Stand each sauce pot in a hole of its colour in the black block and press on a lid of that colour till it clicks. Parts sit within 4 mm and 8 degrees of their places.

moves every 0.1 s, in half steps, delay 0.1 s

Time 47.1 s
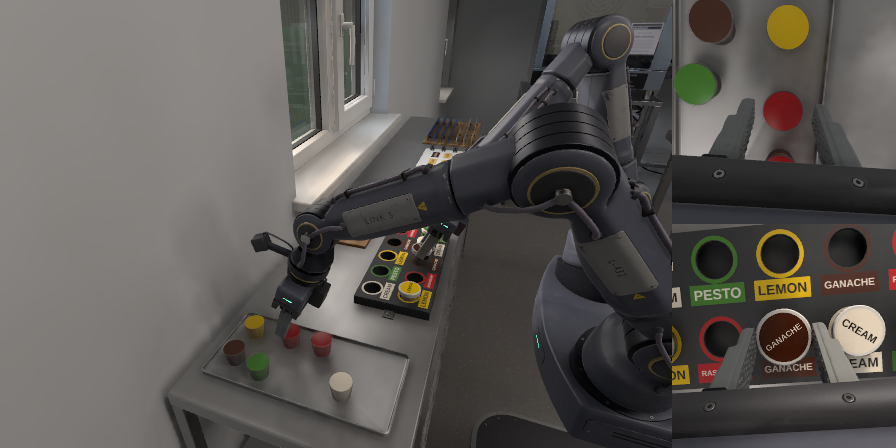C529 R549627440461591515536500593047e626519451 L477628382469594512536500593049e559536344

R504518501 L502526501e488510503
R502510501 L502514499e493506504
R502504501 L502506499e494504502
Le498502501
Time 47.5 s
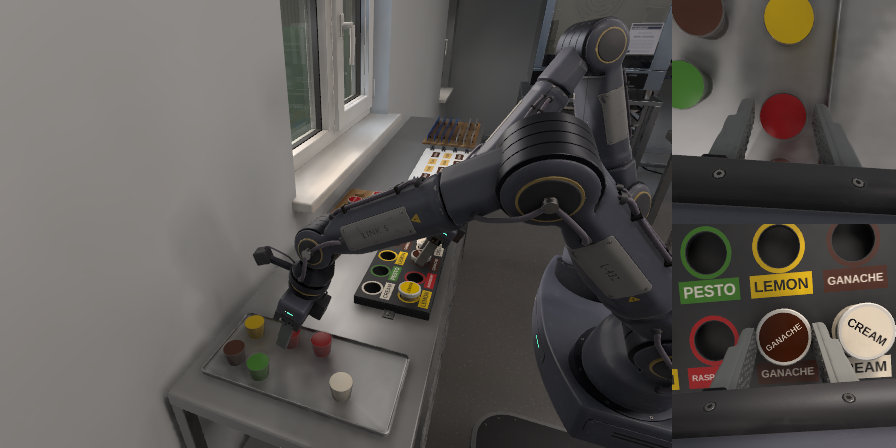C529 R549631440461591515536500593047e623520449 L477633382468594512536500593049e556538344

hold
R502500499501500502508 L502498501500500500487
hold
R502500501500500500500
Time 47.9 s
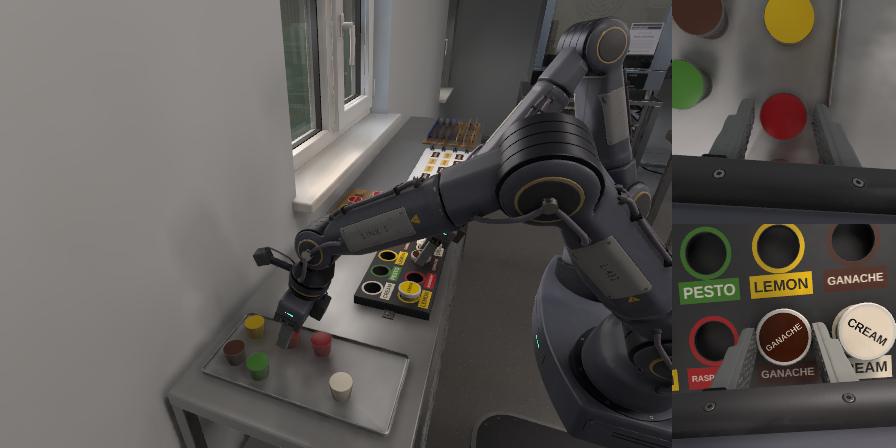C529 R549631440460590515536500593047e623520448 L477633382469594512536500593049e556539344

hold
R502498499
hold
R502494499 L502492499
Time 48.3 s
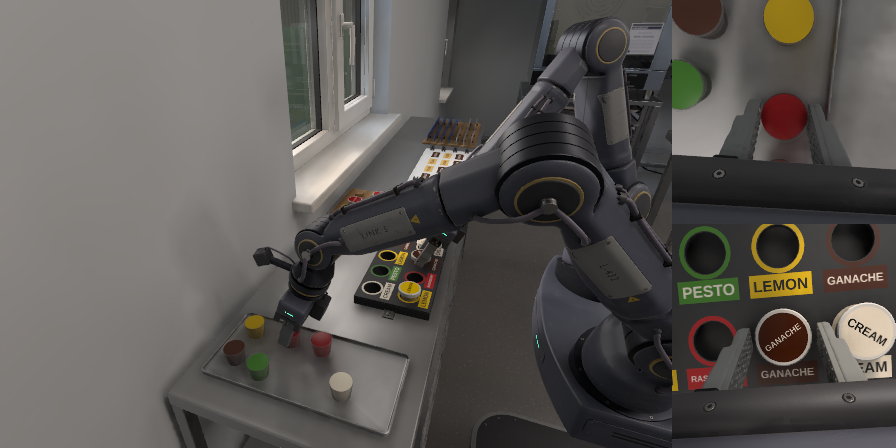C529 R549631440461591515536500593055e623520448 L477633382469594512536500593038e556539344

R502478501 L502472499498500501497
R501462504 L502450501501500502497
R496460520500498500500 L508446506
R489466541500494500500 L517452509500500500500
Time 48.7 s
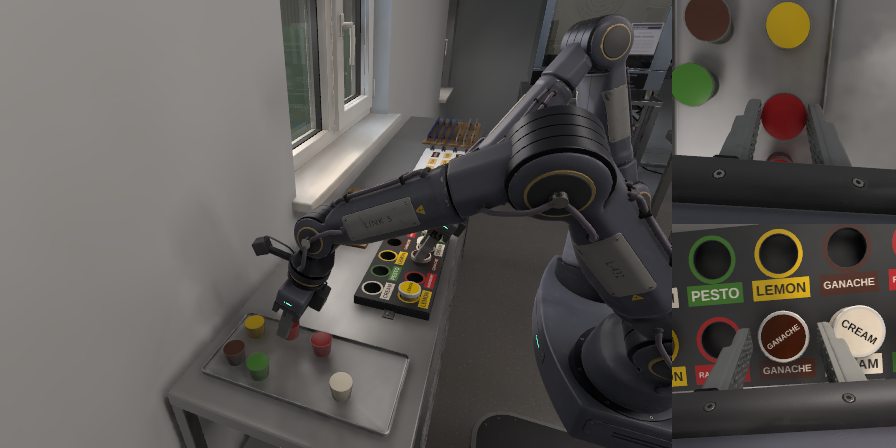C529 R549626441460591515536500593055e625519451 L478627382468594513536500593038e558537343

R479482564500488500500 L536468525
R472494583500484500500 L557480537
R470500595500484500500 L572490547
R467498599501482502500 L582494553
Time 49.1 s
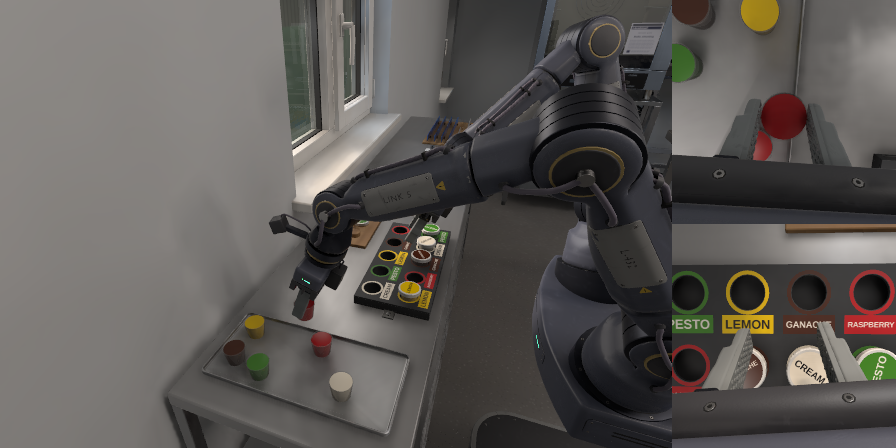C529 R543623458460591511526500597055e627521463 L488621389468594512536500593038e566530344

R466498604501482502500 L587498555
R468498603500482500500 L585498554
R467500601500482500500 L585498554
R466500604500482500500 L585498556
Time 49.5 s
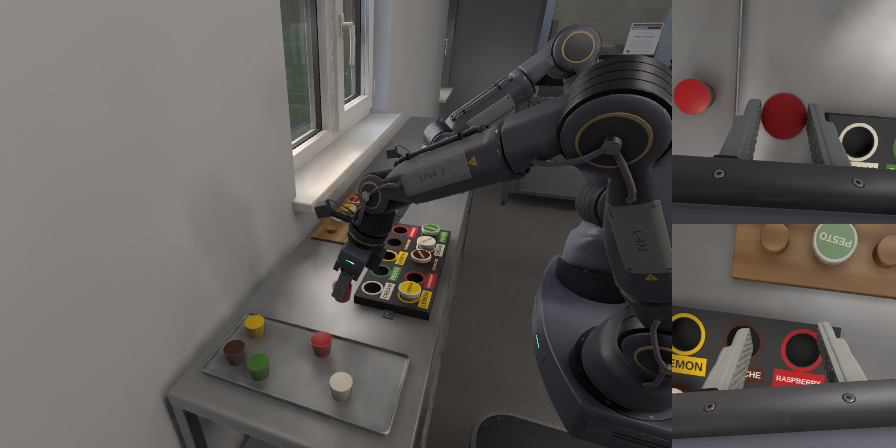C529 R536623477459591506514500599055e626525472 L504620400468594512536500593038e573526347

R466500604501480502500 L587500555
R467498601501480502500 L585500554
R466498602502482501500 L585498554
R466498602502482499500 L585498554
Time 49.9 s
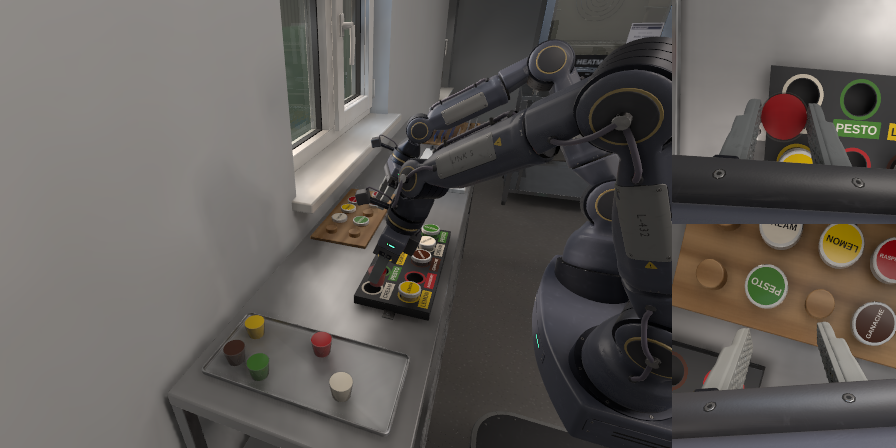C529 R528623503458591499499500600055e622535488 L525620414468594512536500593038e581522353

R468500595500482500500 L582500551
R470498588501484502500 L576500546
R477498571501488502500 L561498536e510498520
R483498549501492502500 L543500525
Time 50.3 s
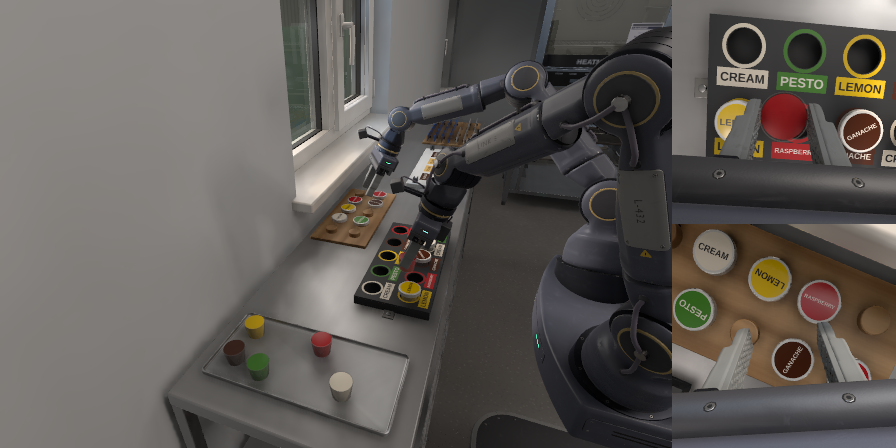C529 R521623522458591494487501599055e616547498 L540620424468594512536501593038e586520358

R493498525502496499500 L522500512
R497498505502498499500 L509498502
hold
L501498498
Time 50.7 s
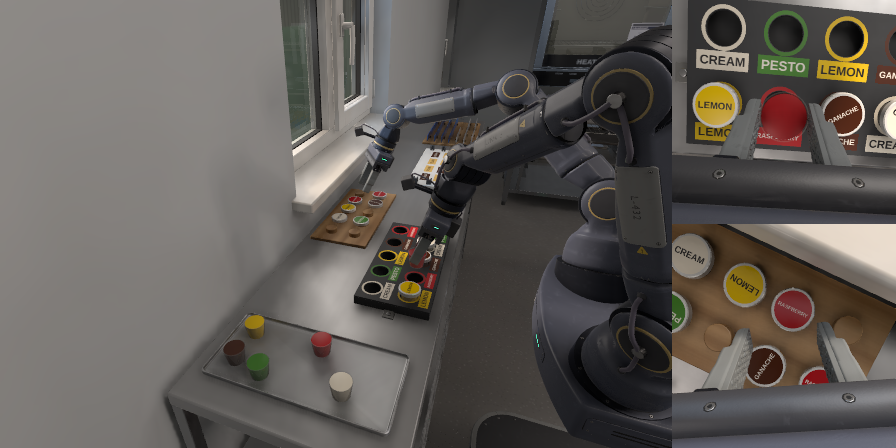C529 R520623525458591493485501599055e614550499 L543621425468594512536500593038e586520359

R501496498
hold
L499498496
R501496498
L499500496
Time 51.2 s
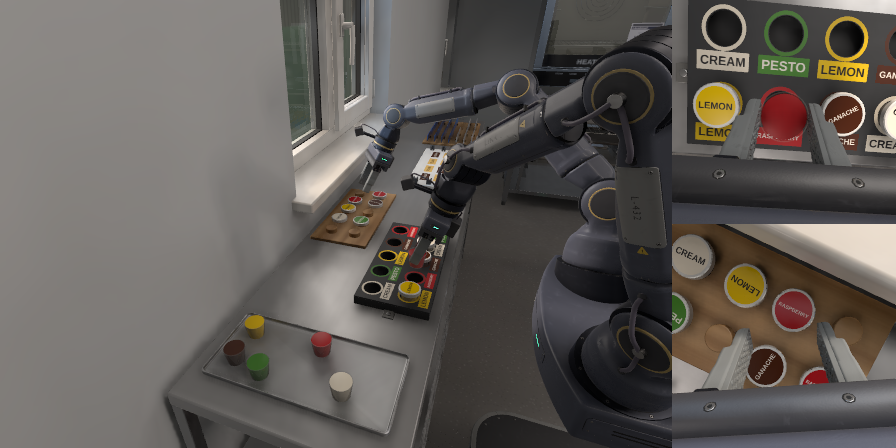C529 R520623525458591493485500599055e614550499 L543621425468594512536500593038e586520359

hold
hold
L501498498
R492508500 L501506498
R477524507 L503522497
